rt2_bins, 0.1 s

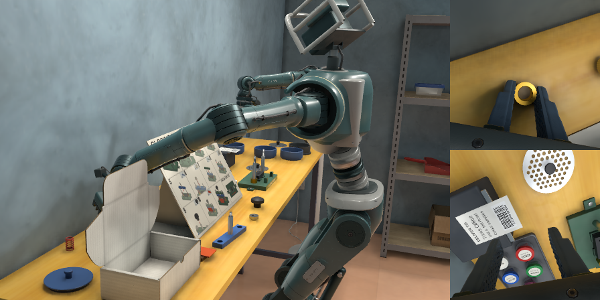R 427 -319 153, 2 15 -99, -99 16 0, 54. L 551 483 17, 39 -23 -89, -52 -85 -1, 23. Base. Camera -185 1606 544, 33 -92 -22, -94 -34 3

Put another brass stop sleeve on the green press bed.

0 128 128 128 128 128 128 129 128 128 132 128 128 128 255 128 128 128
